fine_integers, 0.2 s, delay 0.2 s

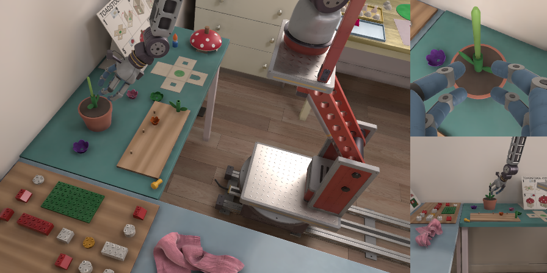R 750 348 158, 61 35 -71, 50 -87 0, 30, tips 18 -23 146, 18 23 146, -18 23 147, -18 -23 147. Camera 236 1086 938, 13 -64 -76, -95 -29 8
74974,34834,15784,-26458,-7082,-10838,2950,1842,-2270,14645,1842,2280,14645,-1842,2266,14669,-1842,-2307,14688

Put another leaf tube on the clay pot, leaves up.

66223,29469,15204,-26620,-6952,-10807,2974,1842,-2250,14643,1842,2336,14641,-1842,2266,14662,-1842,-2323,14683
